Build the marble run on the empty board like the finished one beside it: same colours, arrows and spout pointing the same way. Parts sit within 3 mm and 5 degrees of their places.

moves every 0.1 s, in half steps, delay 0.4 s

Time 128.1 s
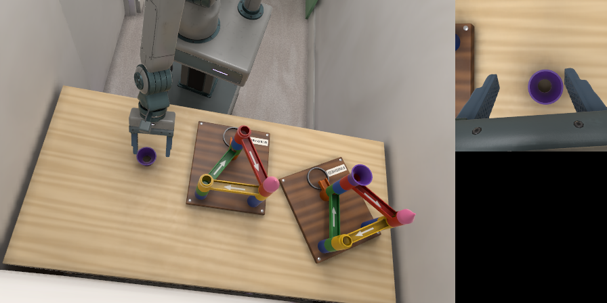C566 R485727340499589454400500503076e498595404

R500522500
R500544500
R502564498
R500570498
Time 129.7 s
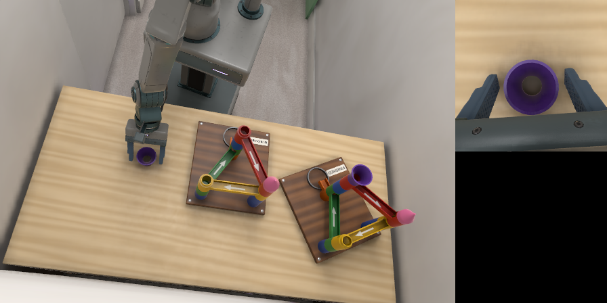C566 R482747342497589454400499504071e501609384

R506476500500498500490
R516452503500496498500
R534428508500492498500
R551418511500488500500
R563414512500486500500
R569418516500484500500
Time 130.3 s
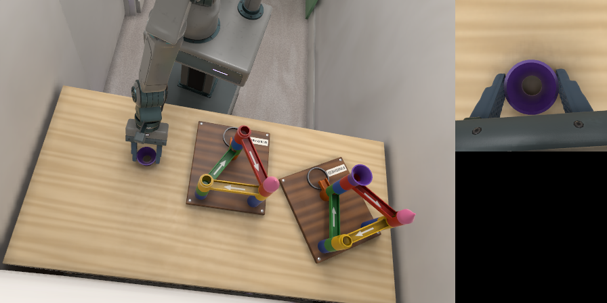C566 R482746341497589454400499504056e501608385

R569422516500482498500
R569428514500482498500
R553444511500488500500
R538464508500492500500
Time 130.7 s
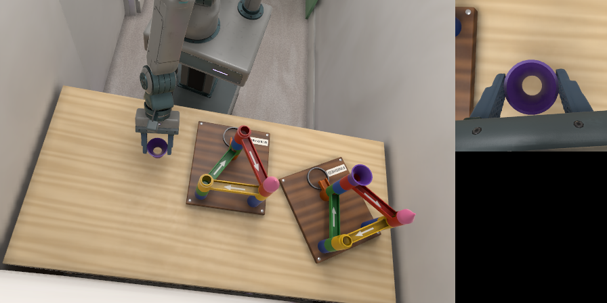C566 R492729343501589454400500497056e503595402

R530476506500492498500
R526476504500492500500
R526474504500492500500
R534468506500492500500
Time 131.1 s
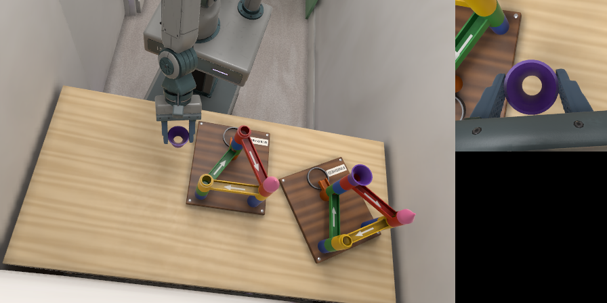C566 R505714346507589454401500486056e500587420

R542458508500490500500
R551450511500488500500e466500538
R561442512500486498500e462502538
R567434512500484498500e460504534
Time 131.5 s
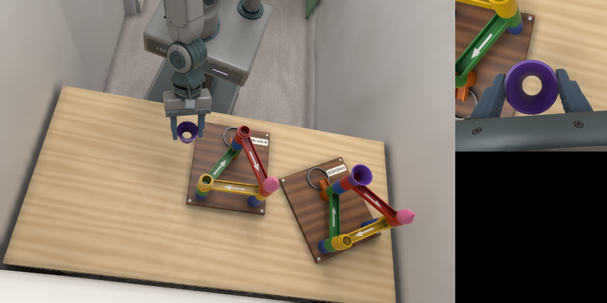C566 R511709347509589455402500481056e493586426

R561438512500484500500e464504526
R550452509500486500500e473506514
R530472504e484504507
R514488503
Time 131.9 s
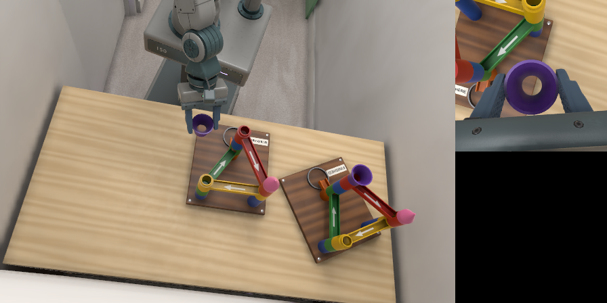C566 R521699349512589455404500473056e487586434

hold
hold
R504500498
R522502497
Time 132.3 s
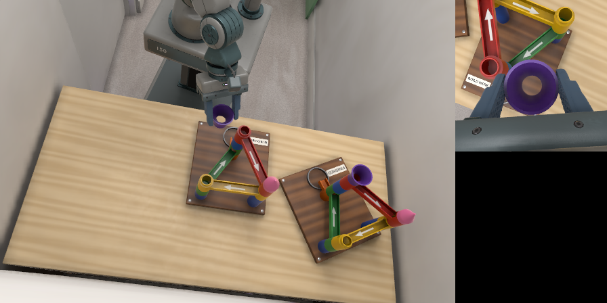C566 R531688351516589457406500465056e482587438

R542506495
R556508493
R558510493
R550512495
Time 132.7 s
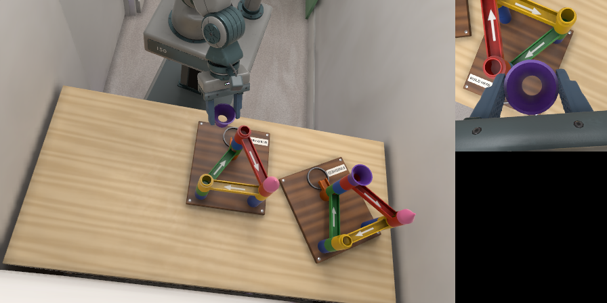C566 R531688351517589457406500465056e482587437

R540514496
R526516498
R514520499
R504520500
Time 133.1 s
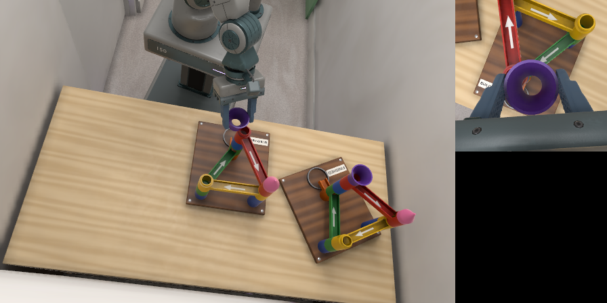C566 R542690350516589457406500465056e492585433

R502518500
R500514500
R500512502
R498510502
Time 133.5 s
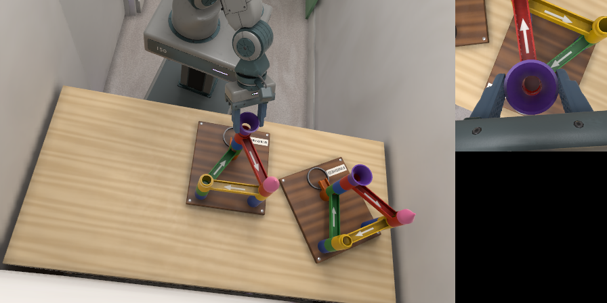C566 R548693349516589457406500465056e498585429

R500510500
hold
R500504500
hold
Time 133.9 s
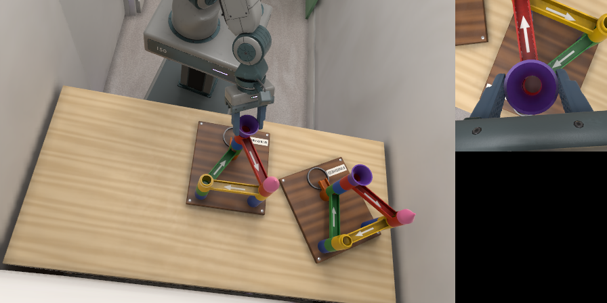C566 R548697349516589457406500465056e500585427

hold
R500504500500500500520
hold
hold
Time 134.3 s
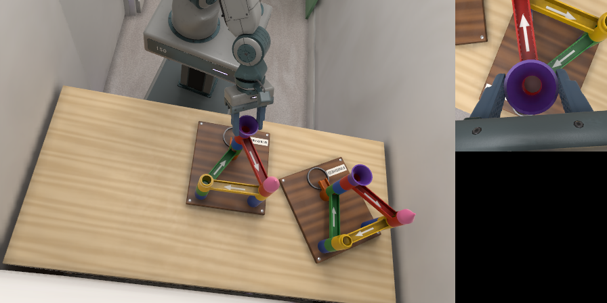C566 R548697349516589457406500465056e500585426

hold
hold
hold
R498476500
